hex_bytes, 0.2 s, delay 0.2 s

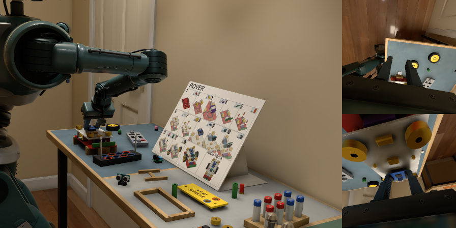R -281 394 1609, -33 77 55, -86 0 -51, 37. L -444 255 1827, 1 100 0, 91 -1 41, 31. Base. Camera 471, 1 20 98, 100 -5 0

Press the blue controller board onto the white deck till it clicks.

80B7FE7F8800800800FD3800800800800800800B77800800800
